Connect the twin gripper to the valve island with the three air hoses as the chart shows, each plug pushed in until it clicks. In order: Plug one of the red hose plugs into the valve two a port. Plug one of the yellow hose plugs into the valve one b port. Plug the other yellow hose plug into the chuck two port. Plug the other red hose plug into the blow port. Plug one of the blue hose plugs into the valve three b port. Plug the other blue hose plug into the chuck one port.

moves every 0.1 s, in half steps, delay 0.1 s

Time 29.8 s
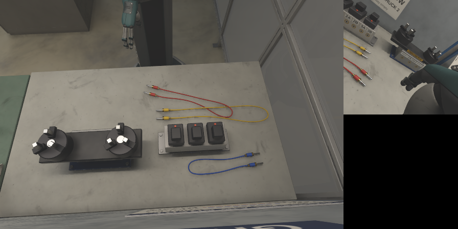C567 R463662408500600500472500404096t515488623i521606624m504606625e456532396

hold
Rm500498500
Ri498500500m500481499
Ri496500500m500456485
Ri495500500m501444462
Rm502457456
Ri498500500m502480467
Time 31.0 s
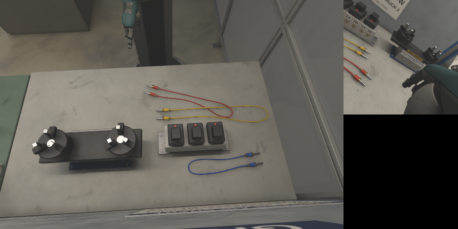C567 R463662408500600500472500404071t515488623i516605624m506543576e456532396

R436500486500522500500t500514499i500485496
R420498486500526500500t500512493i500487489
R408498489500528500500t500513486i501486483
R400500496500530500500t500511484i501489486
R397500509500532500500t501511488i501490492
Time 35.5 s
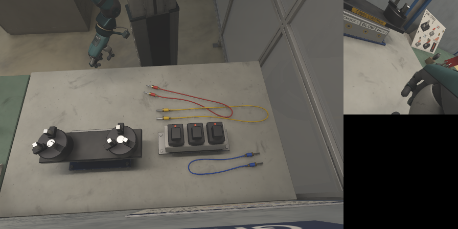C567 R430682387500600500428500431019t517523607i517570608m506544574e429544393

R589522477503464503500t500502499i500497499m500500499
R601524474503458503500t501508497i502491497m500500498
R606526472501454504500t500498501i500500502m500500502
R608528472502452506500t501505499i501494499m500500499
R604528471501452504500t500497502i499505502m500500502
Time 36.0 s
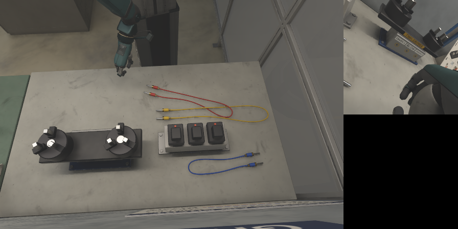C567 R455688381495600502458500409008t518530605i518562606m506543573e445554375

R593532476501458504500
R577536480501464502500i499505502
R558538485501474502500
R539536490500484500500
R521522494500492500500
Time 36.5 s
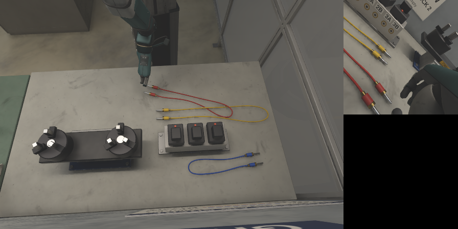C567 R474698375491600501490500401013t518528606i518567608m506543574e468565364

hold
hold
R502500499
hold
hold
R510516497500496500500
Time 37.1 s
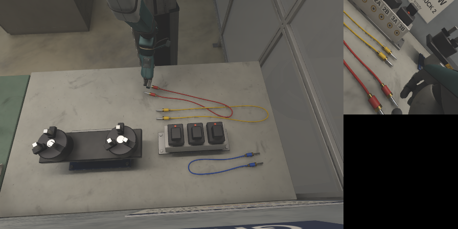C567 R476699375491600501492500400013t518528606i518567608m506543574e471568363

R519532495500492500500
R525540493500490500500
R525538493500490500500
R519534495
R512528497500496500500
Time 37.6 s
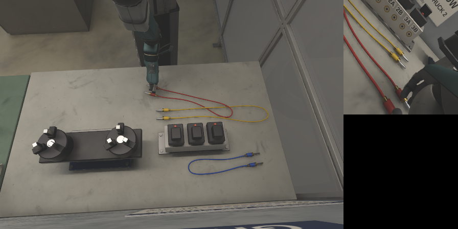C567 R481708374491600500500500400013t518528606i518567608m506543574e477576362

R506524498
R502520499
R502522501
R500526500
R498526501
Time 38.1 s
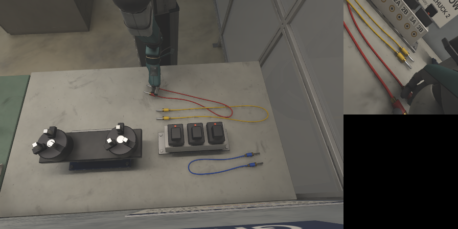C567 R483712373491600497501497400012t518528606i518566606m506543574e479581362

hold
Ri500501503
Ri499501504
hold
R499502498500500500500i499502504
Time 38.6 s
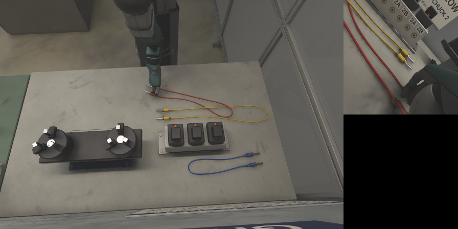C567 R483712373491599496502496400012t518528606i518566606m506543574e479583362

Ri499501504
R497504497
Ri500499499
hold
R498500501i501499497
